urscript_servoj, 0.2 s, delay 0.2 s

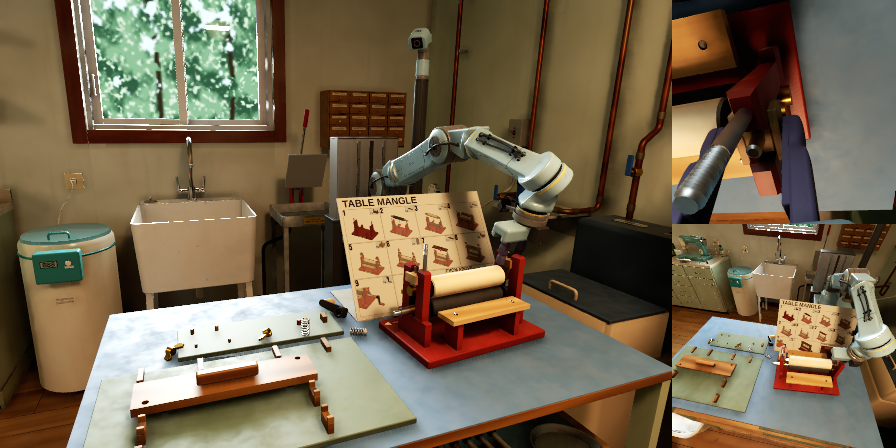R joints 2 61 6 44 -42 109 -39, 706 -7 161, -26 -3 -97, -10 99 -1, 38. Torso joints 576. Base. Camera 1431 -704 454, -91 34 -23, 34 94 1
servoj([0.0334, 1.0593, 0.0975, 0.7748, -0.7277, 1.9102, -0.6781])
rq_move(121)
set_torso([0.576])
set_base([0.000, 0.000, 0.0000])

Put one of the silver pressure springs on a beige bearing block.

servoj([0.0130, 1.0751, 0.0611, 0.6210, -0.8052, 2.1093, -0.8031])
